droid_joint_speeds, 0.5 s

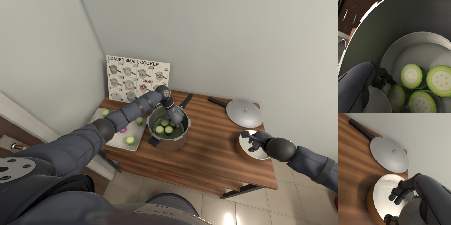R joints 48 64 -80 119 22 -67 85, 472 -285 131, 0 0 -100, 96 -26 0, 26, tips 15 27 125, 24 68 125, 7 67 126, -10 40 66, -21 39 59. L joints 42 20 -48 67 69 -81 -99, 540 107 62, 24 5 -97, 54 82 17, 28, tips 16 -17 124, 15 -75 126, 6 -45 62, -10 -43 56, -22 -42 51. Torso joints 823. Base. Camera 122 20 727, 58 16 -80, 26 -96 0

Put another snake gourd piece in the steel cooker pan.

[0.00, 0.00, 0.00, 0.00, 0.00, 0.00, 0.00, 0.73, 0.000, 0.000, 0.000, 0.000, 0.000, 0.000, 0.000, 0.000, 0.000, 0.000, 0.000, 0.000, 0.000, 0.000, 0.000, 0.00, 0.00, 0.00, 0.00, 0.00, 0.00, 0.00, 0.66, 0.000, 0.006, 0.000, -0.001, -0.006, 0.001, 0.000, 0.002, 0.010, 0.001, 0.004, 0.007, -0.001, 0.000, 0.005, 0.000, 0.000, 0.000, 0.000]
